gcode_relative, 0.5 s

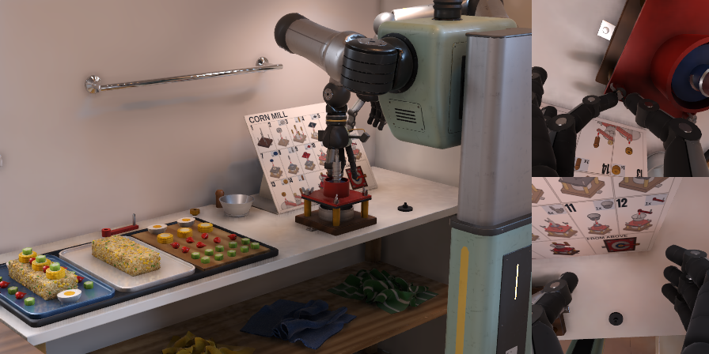R 577 -298 215, 25 0 -97, 0 -100 0, 91, tips 0 -55 145, 23 54 147, 0 54 147, -23 54 147. L 473 -79 110, -10 9 -99, -34 93 12, 7, tips 0 15 144, 23 -80 144, 0 -10 145, -23 -78 145. Base. Camera -1203 1620 748, 73 -63 -26, -65 -76 0

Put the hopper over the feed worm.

T1 G91 G1 X0.0 Y0.4 Z0.1 A0.0 B0.0 C0.0 S92.0
T2 G91 G1 X25.3 Y77.7 Z48.6 A-0.9 B-1.6 C3.8 S22.4
T2 M100 (thumb) 0.0 6.2 1.2
T2 M100 (index) 0.0 -19.1 -12.0
T2 M100 (middle) 0.0 -8.2 2.0
T2 M100 (ring) 0.0 -17.0 -9.4
